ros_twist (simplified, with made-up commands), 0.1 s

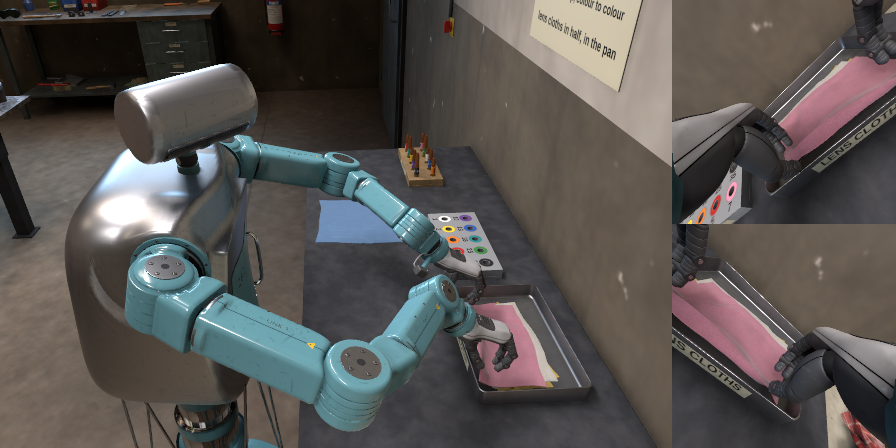R 615 -107 55, 11 0 -99, 99 0 11, 16, tips 15 31 124, 21 63 126, 4 62 126. L 607 85 57, 8 0 -100, -100 -1 -8, 25, tips 15 -26 125, 21 -65 125, 4 -65 126. Base. Camera 315 -850 846, 1 85 -52, 100 -2 -3

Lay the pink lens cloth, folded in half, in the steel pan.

right_twist: {linear: {x: -0.054, y: -0.001, z: 0.070}, angular: {x: 0.00, y: 0.12, z: 0.00}}
right_gripper: {position: 0.016}
right_thumb: {thumb_x: 0.000, thumb_y: 0.000, thumb_z: 0.000}
right_index: {index_x: 0.000, index_y: 0.000, index_z: 0.000}
right_middle: {middle_x: 0.000, middle_y: 0.000, middle_z: 0.000}
left_twist: {linear: {x: -0.035, y: -0.001, z: 0.075}, angular: {x: -0.02, y: 0.03, z: 0.00}}
left_gripper: {position: 0.027}
left_thumb: {thumb_x: 0.000, thumb_y: -0.013, thumb_z: -0.001}
left_index: {index_x: 0.000, index_y: 0.000, index_z: 0.000}
left_middle: {middle_x: 0.000, middle_y: 0.000, middle_z: 0.000}
cmd_vel: {linear: {x: 0.000, y: 0.000}, angular: {z: 0.00}}
